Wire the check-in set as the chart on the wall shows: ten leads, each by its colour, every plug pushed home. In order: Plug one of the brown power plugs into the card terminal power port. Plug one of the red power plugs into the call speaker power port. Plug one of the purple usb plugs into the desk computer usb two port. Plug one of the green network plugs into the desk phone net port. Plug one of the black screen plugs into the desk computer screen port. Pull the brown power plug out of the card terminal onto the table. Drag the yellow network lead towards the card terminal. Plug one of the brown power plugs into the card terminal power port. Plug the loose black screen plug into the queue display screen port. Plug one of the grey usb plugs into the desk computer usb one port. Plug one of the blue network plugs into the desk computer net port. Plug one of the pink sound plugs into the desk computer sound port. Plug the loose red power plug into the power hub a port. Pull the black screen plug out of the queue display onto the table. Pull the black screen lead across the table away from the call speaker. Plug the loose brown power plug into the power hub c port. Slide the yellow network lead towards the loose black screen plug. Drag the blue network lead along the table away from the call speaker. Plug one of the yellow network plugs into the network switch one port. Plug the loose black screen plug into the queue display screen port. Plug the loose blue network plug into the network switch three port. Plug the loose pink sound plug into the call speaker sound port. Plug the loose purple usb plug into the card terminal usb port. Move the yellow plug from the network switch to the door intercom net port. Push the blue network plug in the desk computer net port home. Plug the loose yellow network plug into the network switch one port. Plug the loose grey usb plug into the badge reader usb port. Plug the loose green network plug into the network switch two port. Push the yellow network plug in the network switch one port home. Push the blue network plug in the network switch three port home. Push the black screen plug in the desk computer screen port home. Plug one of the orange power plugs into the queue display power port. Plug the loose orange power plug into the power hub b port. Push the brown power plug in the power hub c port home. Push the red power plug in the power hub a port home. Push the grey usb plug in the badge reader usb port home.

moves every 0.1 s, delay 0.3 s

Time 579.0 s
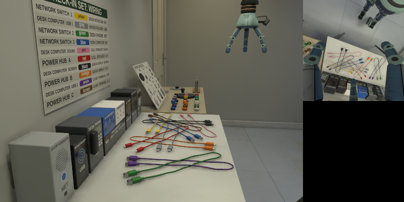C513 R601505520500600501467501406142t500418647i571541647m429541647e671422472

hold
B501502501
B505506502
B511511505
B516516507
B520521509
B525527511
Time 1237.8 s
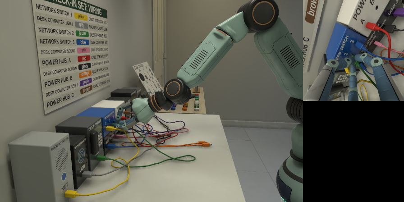C513 R467567463415548523546588486005t500497643i512505646m487506645e583478454

R493501502
R492501502
R491501502
R490501502
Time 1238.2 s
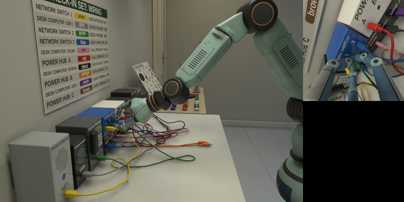C513 R466567463415548523546588486004t500498643i512504645m488506645e583478454

R490502502
R490502502
hold
hold
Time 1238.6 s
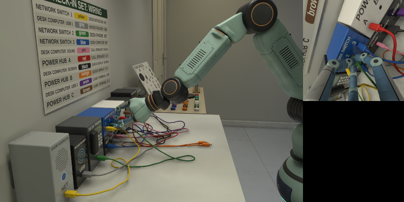C513 R465567464416549523547587486003t500499642i513504645m488507645e582479454

R493502502
R496502502
R496502501
R496502501
hold
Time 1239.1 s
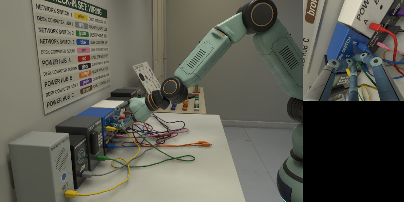C513 R465567464416549522547587486002t500500642i513503645m488507645e582479454

hold
R495500501t500516488i469486475m531483475
R494499502t500517487i467485473m532482473
R493500501t500517487
R492501501
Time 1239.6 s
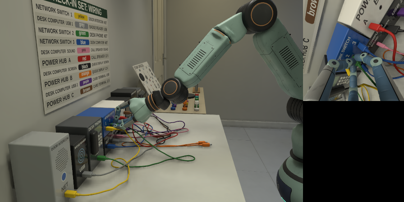C513 R465567464416548523547587486002t500500642i513503645m488507645e582479454

R491501502
hold
R490501503
hold
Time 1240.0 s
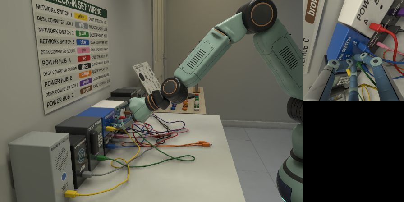C513 R465567464416549522547587486002t500501641i513503645m489507645e582479454

R493502504t500511492i471493478m528482476
R492502503
R492502502i474495480
R492503502i473495479
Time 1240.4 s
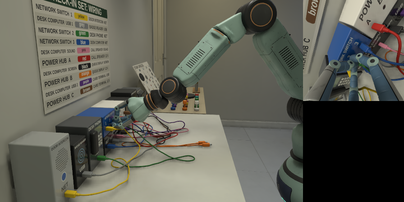C513 R464566464415549522547587487002t500506637i507494641m491507643e582479455

R492504502
R493505503i473494478m530481475
R497505502t500507495i475495481m527482478
R500505501t500504498i479497485m523484482
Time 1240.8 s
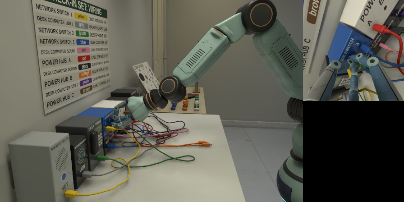C513 R463566464415548522546588487003t500506637i507495642m491508644e582479455

R500505501t500500501i483499490m519487487
R500505501t500497502i488502493m515490491
Rt500494505i492505497m510493495
Rt500490506i497508500m505497498
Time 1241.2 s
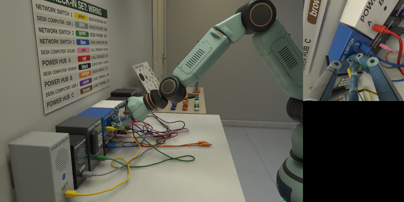C513 R464566464415548522546588487002t500506638i508495643m490507645e582479455

R499500500500500500500m504498498
Rm505498498
Rt500494506i493507500m507496498
R499501500
R500500500i493506499
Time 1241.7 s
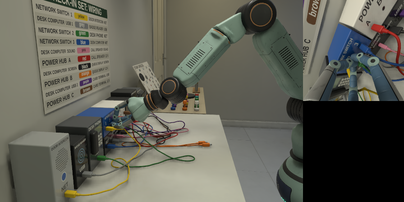C513 R464566464415548523546588487003t500504639i510496643m489506645e582479455

Rt500495504i492506499m508496497
Rm509496496
Rt500496503
Ri493503498
R499502500t500498501i496502499m504498498
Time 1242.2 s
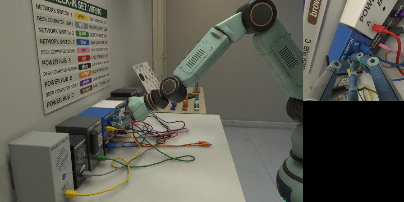C513 R464566464415548523546588487003t500505641i510496645m489505647e582479454

R498504501t500499500i501500500m499500500
R498504501500501499500t500497500i502502500m497502500
Rt500495500i504503500m496503500
Rt500481503i509509501m490508500
R499503500t500477505i509509501m485511500
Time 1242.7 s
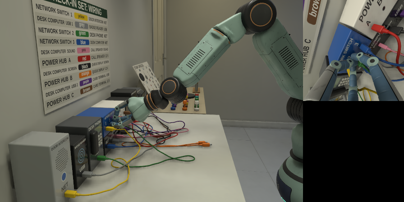C513 R464566464415548523546588486004t500504640i512495645m488504647e582479454

Rt500481505i509509501m484513500
Rt500490503i509511503m483513502
Rt500492503i509512504m482510503
Rt500492503i508512504m484506503
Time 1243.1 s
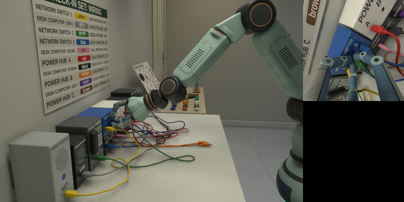C513 R464566464416548523546587486017t500484644i516500643m485510643e582479455

Rt500491504i506512503m485505503
R497502499t500490504i505510502m485504503
R499502498t500488505i505508502m485504504
R501501498m485503503
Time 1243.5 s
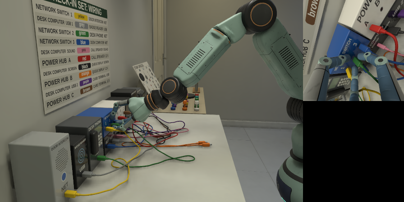C513 R465567464416549523547587487028t500483644i520512646m480516644e582479455

R504499497t500487504i503501501m485502503
R507496497i502499500m486501502
R510492496t500491502i501497500m488500502
R513488496t500497501i500496500m491499501
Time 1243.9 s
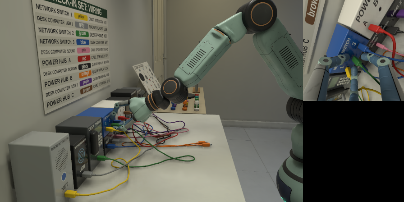C513 R466567464416549523547587487038t500477647i522518648m476517647e583478454

R511489497t500505499i498496500m497498501
R505495498t500508498i497496499m503496501
Ri497497499m512496499
Rm512497498
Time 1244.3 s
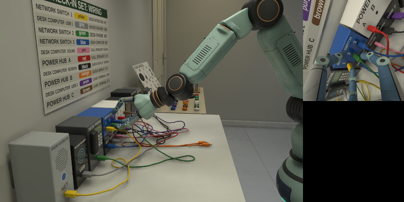C513 R471562463416548523546588486045t500472648i522514648m466515649e588475454

Rt500502500i498499500m508499498
R499503501500498499500t500503499i496498499m506498498
R496509502500496497500t500508497i490494496m511494496
R494511503499495497500t500501500i500500499m502499500
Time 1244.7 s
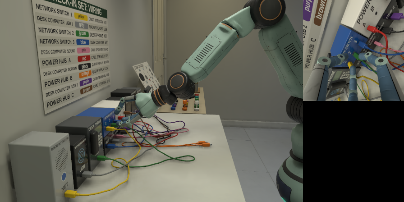C513 R471562463416548523546587486032t500477647i520512647m478512647e589475454

R493511503499494497500t500498501i503501501
R494508502500496497500
R495506502i502501501
R496504501500499500500
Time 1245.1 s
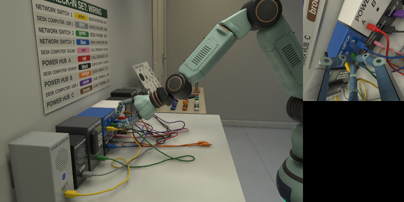C513 R469567463416552517551585489024t500480646i517510646m482510646e586476456

Ri501501500
R498501500m500501500
Rt500501500i500500501m501500500
Rt500505500i496498500m505498500
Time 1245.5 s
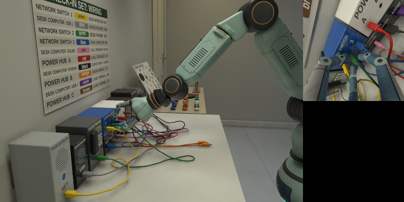C513 R467568464417553515552585490027t500479647i518511646m481511647e584477456

hold
Rt500505500i495497500m505497500
Rt500505500i496497500m505497500
Rt500505500i500499500m505497500
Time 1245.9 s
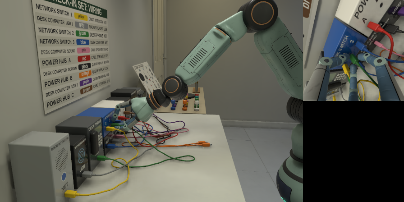C513 R467569464417553515552585490021t500482647i516510647m484509647e584477456

Rt500505500m500500499
Rt500505500
Rt500505497i491495496m509495495
Rt500511493i483491491m518490491
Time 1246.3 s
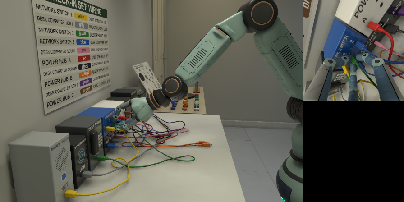C513 R467569464417553515552585490015t500488647i516508647m487507648e584477456

Rt500508495i486493493m515492493
Rt500508496i486493493m515492493
Rt500509496i485493492m516492492
Rt500509495i484492491m517492491
Rt500510494i483492490m518491489
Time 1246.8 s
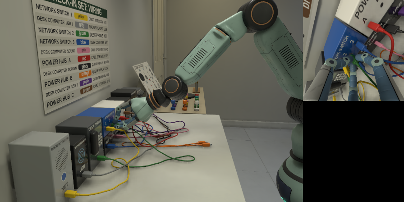C513 R467568464417553515552585490009t500491645i514506646m488505647e584478456

Rt500511494i481491490m519491489
Rt500512494i481491489m520490488
R500500500t500512493i480490488m521489487
Rt500513492i479490487m522489486
Rt500514492i478489486m523489485
R500500500t500514491i477489485m523488484
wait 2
